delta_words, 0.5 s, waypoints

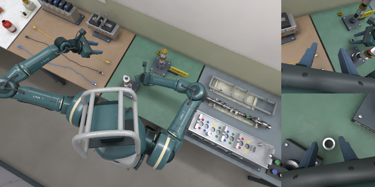R 13 1113 435, -11 90 41, 97 0 26, 49. L -240 873 515, 61 72 34, 49 0 -87, 50. Base. Camera 1162, 0 96 27, 100 0 0

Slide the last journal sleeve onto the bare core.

R left 1 down 27 away 1 tipaway 0 B500500500
